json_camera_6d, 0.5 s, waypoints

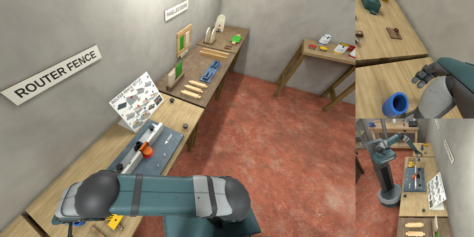R -512 493 674, 0 63 77, -100 1 -1, 66, tips 15 6 124, 21 88 125, 4 87 125. Base. Camera 925, 0 -62 -78
{"arm": {"position": [-0.512, 0.493, 0.674], "rotation": [0.018, 0.775, -0.632, -1.000, 0.014, -0.010], "gripper": 0.066, "thumb": [0.015, 0.006, 0.124], "index": [0.021, 0.088, 0.125], "middle": [0.004, 0.087, 0.125]}, "base": [0.000, 0.000, 0.000]}

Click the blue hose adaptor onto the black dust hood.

{"arm": {"position": [-0.510, 0.524, 0.710], "rotation": [0.017, 0.775, -0.632, -1.000, 0.014, -0.010], "gripper": 0.066, "thumb": [0.016, 0.006, 0.124], "index": [0.021, 0.087, 0.125], "middle": [0.004, 0.088, 0.125]}, "base": [0.000, 0.000, 0.000]}
